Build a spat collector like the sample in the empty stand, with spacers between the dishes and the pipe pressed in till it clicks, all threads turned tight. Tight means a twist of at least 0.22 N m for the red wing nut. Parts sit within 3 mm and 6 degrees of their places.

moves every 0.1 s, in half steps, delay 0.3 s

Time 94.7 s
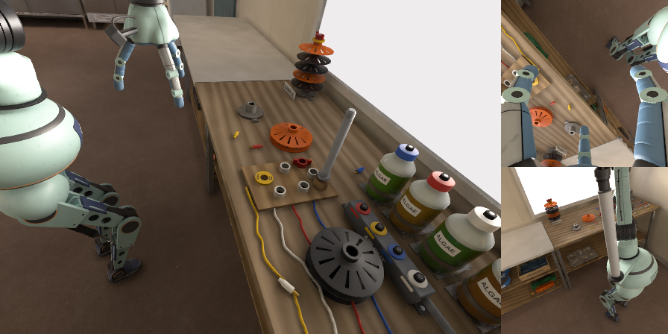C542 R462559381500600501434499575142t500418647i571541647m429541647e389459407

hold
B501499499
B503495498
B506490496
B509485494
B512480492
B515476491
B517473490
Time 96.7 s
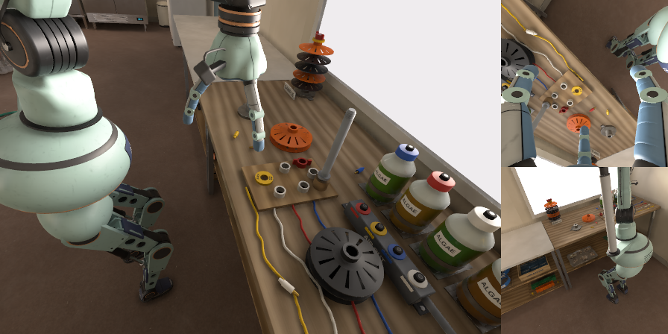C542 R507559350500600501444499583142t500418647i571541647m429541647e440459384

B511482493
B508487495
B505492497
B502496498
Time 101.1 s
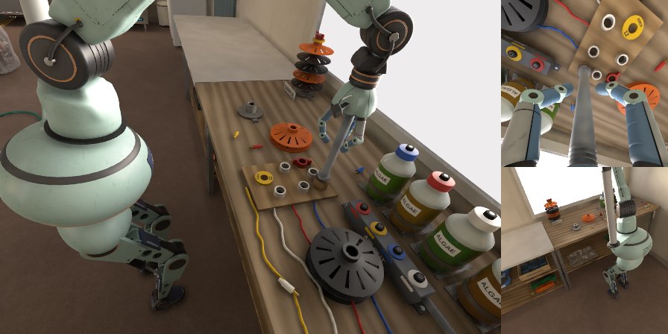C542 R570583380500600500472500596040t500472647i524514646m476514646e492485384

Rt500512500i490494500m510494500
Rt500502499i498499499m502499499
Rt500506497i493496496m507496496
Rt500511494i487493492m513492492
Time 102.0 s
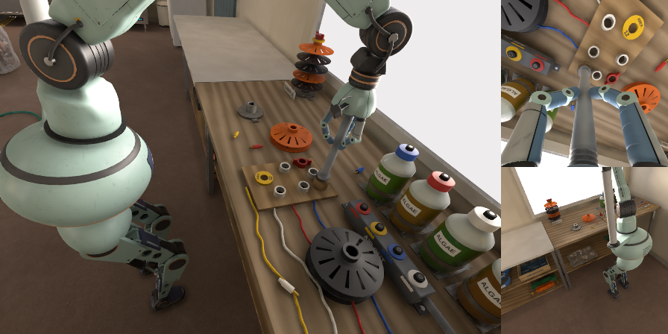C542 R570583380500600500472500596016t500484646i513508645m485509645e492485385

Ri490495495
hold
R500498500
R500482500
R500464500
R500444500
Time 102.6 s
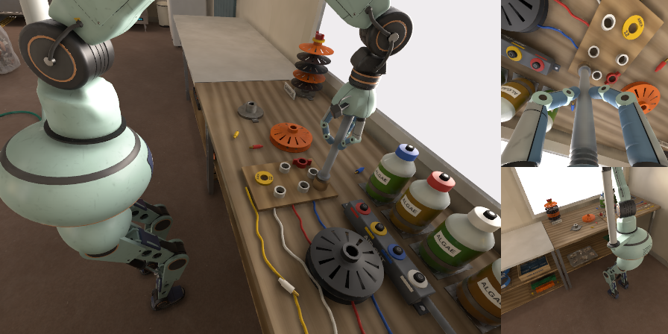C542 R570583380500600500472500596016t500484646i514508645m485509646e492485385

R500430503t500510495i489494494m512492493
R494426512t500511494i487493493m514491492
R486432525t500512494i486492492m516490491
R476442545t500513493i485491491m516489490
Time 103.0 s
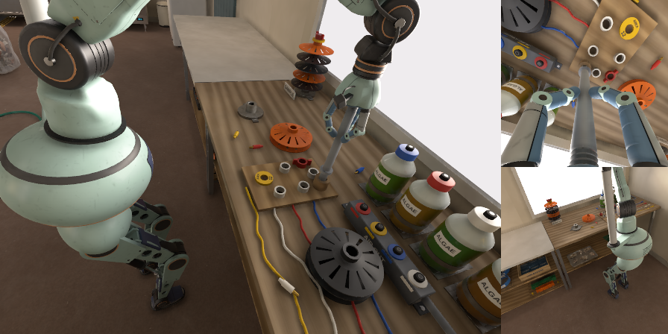C542 R570574380500600500472500596017t500484646i514508645m485509646e488481385

R466454565
R457470586
R447482604
R444492609
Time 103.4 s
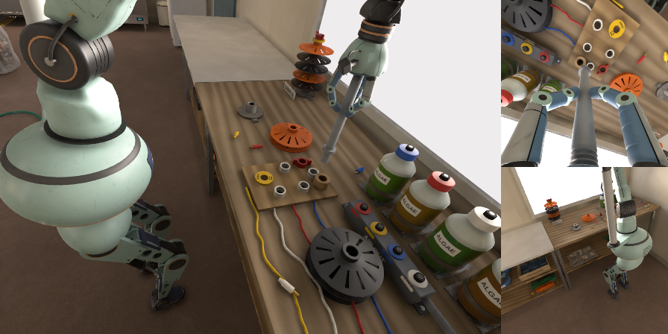C542 R566560387501600500472500596016t500484646i513508645m485509645e481475388

R444496609
R442498607
R442498607
R442498610
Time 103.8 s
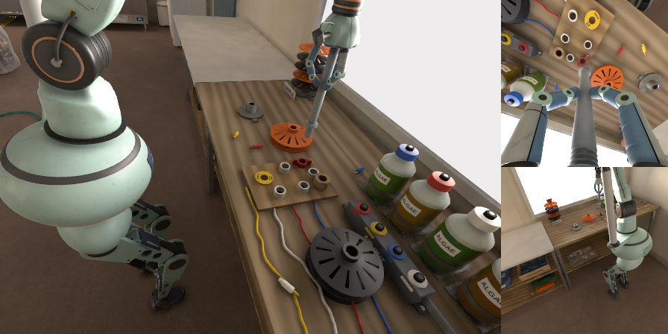C542 R555557410501600500472501596016t500484646i513508645m486509645e472469397

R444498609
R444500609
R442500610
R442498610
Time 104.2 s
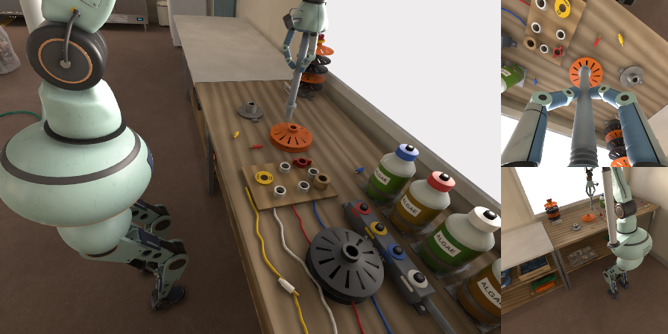C542 R542556434501600499472501596016t500484646i513508645m486509645e465467404

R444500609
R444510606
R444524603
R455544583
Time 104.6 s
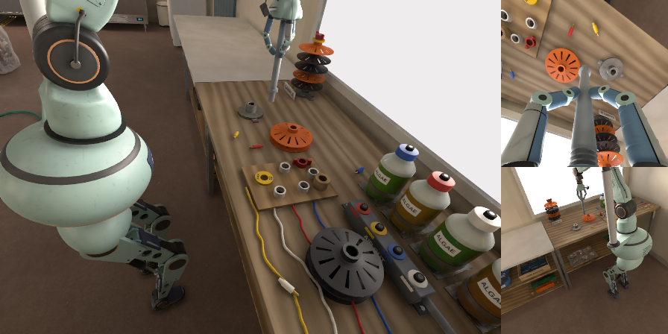C542 R530556458500600499472501596016t500484646i513508645m486509645e462468412

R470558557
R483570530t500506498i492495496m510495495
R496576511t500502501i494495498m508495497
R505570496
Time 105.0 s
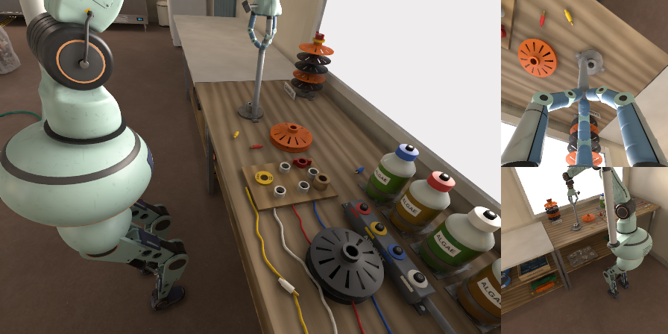C542 R519560478501600500472500596009t500488643i510506642m488506644e462471421

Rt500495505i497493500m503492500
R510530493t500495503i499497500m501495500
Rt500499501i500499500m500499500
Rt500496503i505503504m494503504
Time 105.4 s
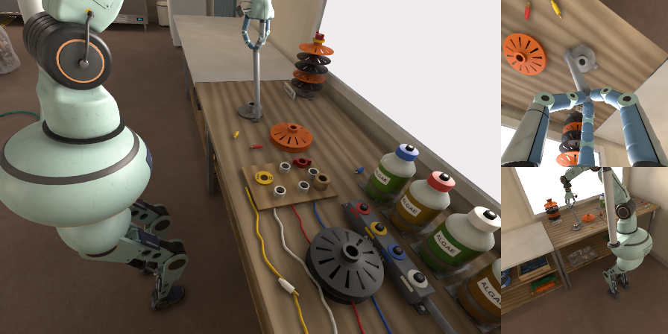C542 R517570481500600500472500596003t500492642i508506643m492507643e464474423

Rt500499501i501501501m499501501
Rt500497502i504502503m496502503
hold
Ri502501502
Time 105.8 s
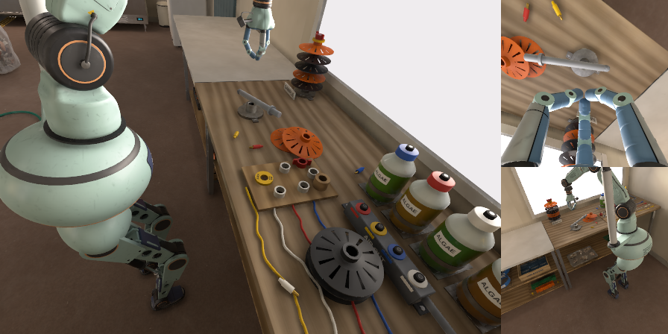C542 R517570481500600500472500596008t500487645i510506645m489506645e464474423

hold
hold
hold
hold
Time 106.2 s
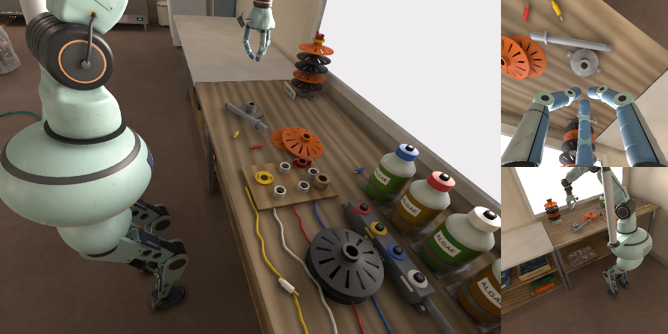C542 R518570481500600500472500596013t500486646i513507647m487507646e464474423

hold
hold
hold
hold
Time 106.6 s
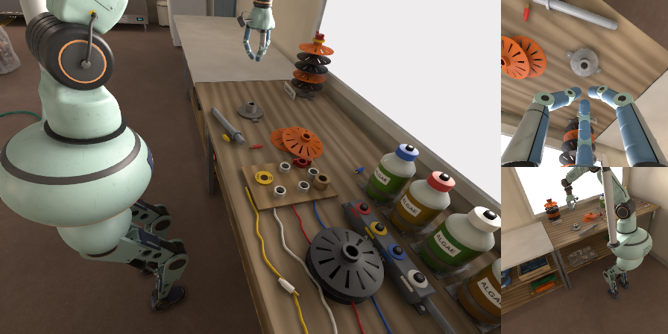C542 R518570481500600500472500596013t500486647i513507647m487507646e464474423

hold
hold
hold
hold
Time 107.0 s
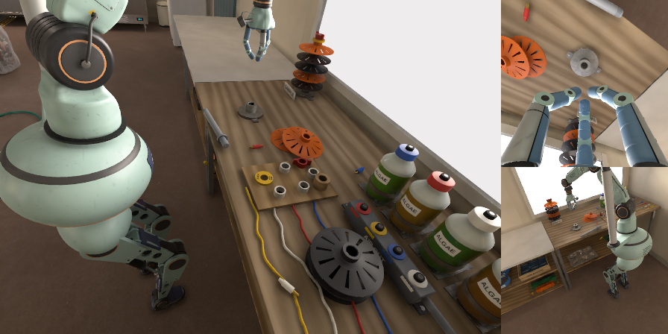C542 R518570481500600500472500596013t500486646i513507647m487507646e464474423

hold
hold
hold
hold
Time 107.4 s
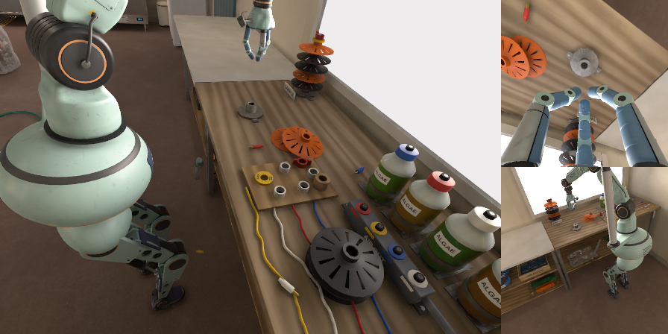C542 R518570481500600500472500596013t500486646i513507647m487507646e464474423

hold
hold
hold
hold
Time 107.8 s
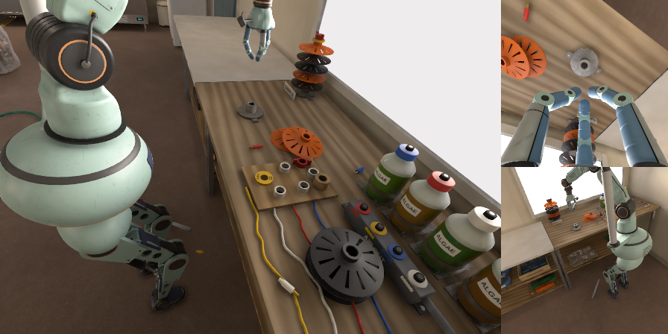C542 R518570481500600500472500596013t500486646i513507647m487507646e464474423

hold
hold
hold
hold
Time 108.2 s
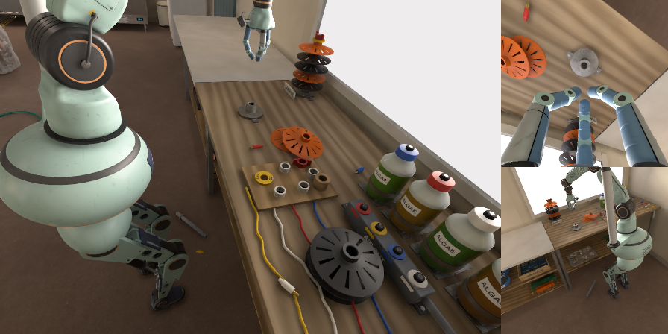C542 R518570481500600500472500596013t500486647i513507647m487507646e464474423

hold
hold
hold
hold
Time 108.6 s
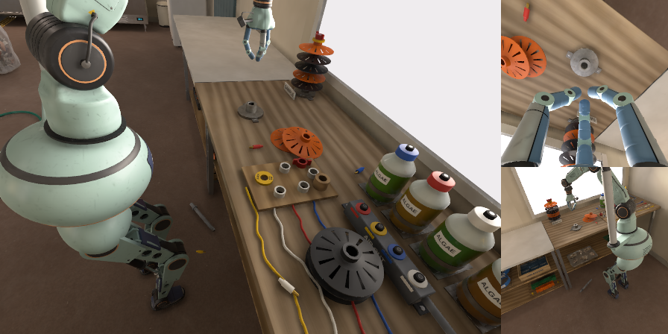C542 R518570481500600500472500596013t500486647i513507647m487507646e464474423

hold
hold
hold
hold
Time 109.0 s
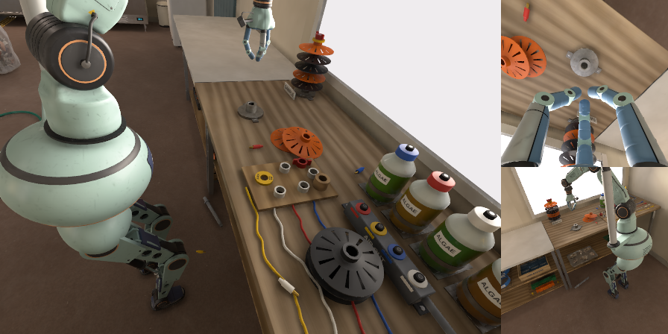C542 R518570481500600500472500596013t500486647i513507647m487507646e464474423

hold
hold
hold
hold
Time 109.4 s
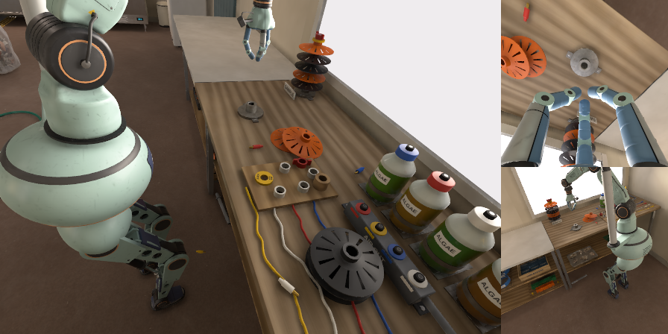C542 R518570481500600500472500596013t500486646i513507647m487507646e464474423

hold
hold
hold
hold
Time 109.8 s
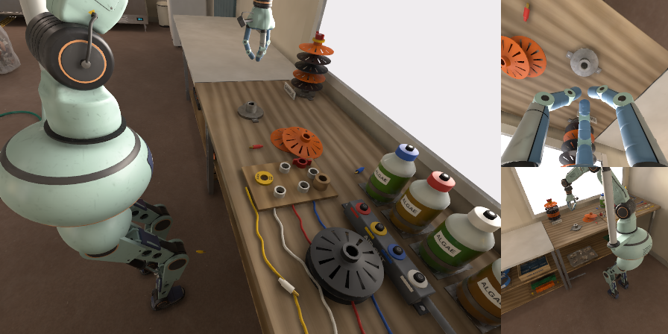C542 R518570481500600500472500596013t500486646i513507647m487507646e464474423

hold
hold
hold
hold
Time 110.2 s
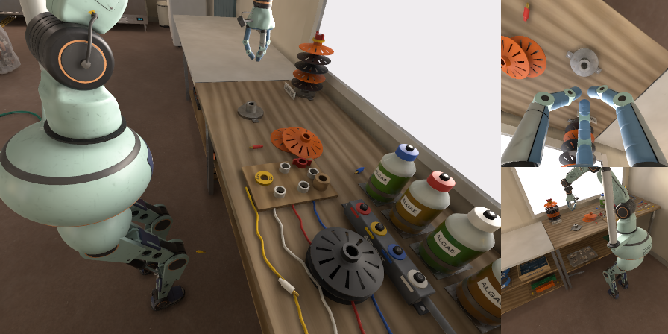C542 R518570481500600500472500596013t500486647i513507647m487507646e464474423

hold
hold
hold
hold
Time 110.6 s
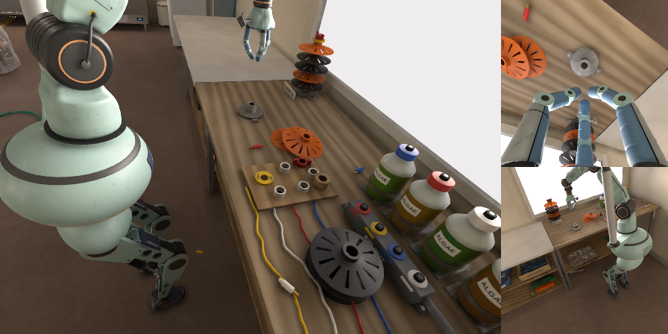C542 R518570481500600500472500596013t500486646i513507647m487507646e464474423

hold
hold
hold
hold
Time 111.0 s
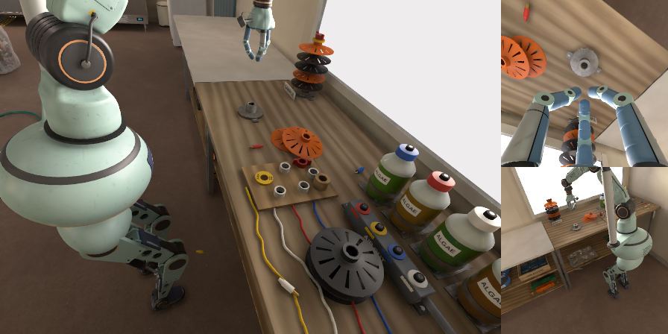C542 R518570481500600500472500596013t500486647i513507647m487507646e464474423

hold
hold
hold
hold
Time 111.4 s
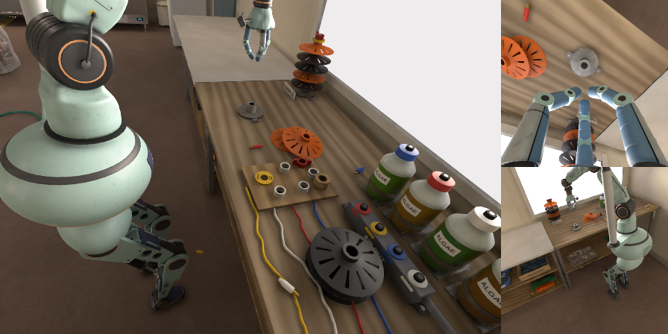C542 R518570481500600500472500596013t500486646i513507647m487507646e464474423

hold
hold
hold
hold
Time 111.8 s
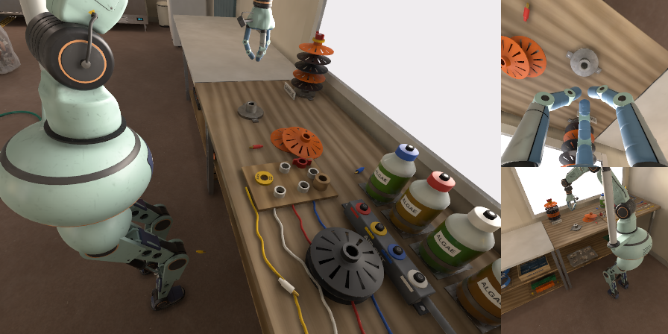C542 R518570481500600500472500596013t500486647i513507647m487507646e464474423

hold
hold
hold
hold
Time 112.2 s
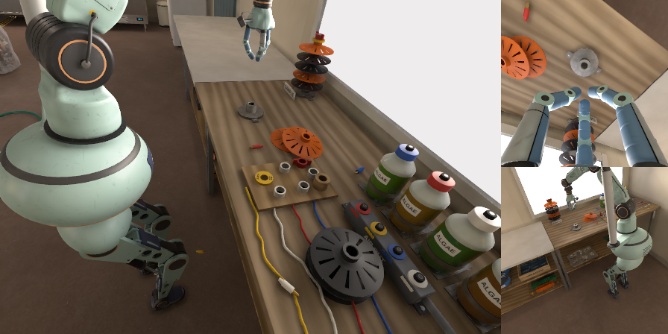C542 R518570481500600500472500596013t500486647i513507647m487507646e464474423

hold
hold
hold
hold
